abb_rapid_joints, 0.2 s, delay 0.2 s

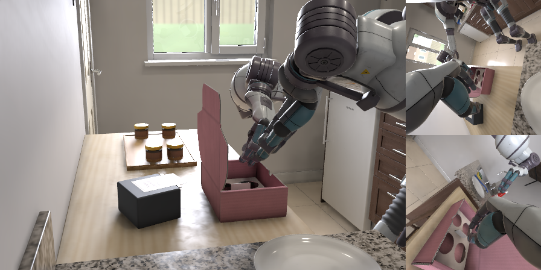R joints 84 33 -57 116 53 -65 -15, 703 47 113, 45 0 -89, 21 97 11, 13, tips 21 40 153, 29 73 154, 5 74 154. L joints 101 49 -53 72 119 -98 -117, 806 313 226, 38 -37 -85, 70 71 0, 36, tips 22 -30 153, 30 -86 154, 6 -87 154. Torso joints 429. Base. Camera 1194 947 445, -36 -89 -26, -93 38 0
T_ROB_R: MoveAbsJ [83.8,33.5,-57.0,116.4,52.5,-65.4,-14.8], vmax, fine, tool0;
T_ROB_R: g_MoveTo 12.8;
T_ROB_R: Set_thumb [21.2,40.3,153.2];
T_ROB_R: Set_index [29.5,72.8,154.1];
T_ROB_R: Set_middle [5.4,74.2,153.9];
T_ROB_L: MoveAbsJ [101.1,48.6,-52.8,72.1,118.5,-97.8,-117.2], vmax, fine, tool0;
T_ROB_L: g_MoveTo 36.3;
T_ROB_L: Set_thumb [21.8,-29.8,153.1];
T_ROB_L: Set_index [29.6,-86.3,154.4];
T_ROB_L: Set_middle [6.0,-86.7,154.5];
Set_torso [428.7];
Set_base [0.0,0.0,0.0];

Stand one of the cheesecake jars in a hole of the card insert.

T_ROB_R: MoveAbsJ [83.4,43.9,-53.2,121.0,58.2,-64.8,-16.2], vmax, fine, tool0;
T_ROB_R: g_MoveTo 47.1;
T_ROB_R: Set_thumb [21.1,22.6,153.3];
T_ROB_R: Set_index [29.5,92.3,154.7];
T_ROB_R: Set_middle [5.4,92.3,154.4];
T_ROB_L: MoveAbsJ [101.1,48.6,-52.7,72.1,118.5,-97.9,-117.2], vmax, fine, tool0;
T_ROB_L: g_MoveTo 36.4;
T_ROB_L: Set_thumb [21.7,-30.1,153.1];
T_ROB_L: Set_index [29.6,-86.9,154.6];
Set_base [0.0,-0.1,0.0];
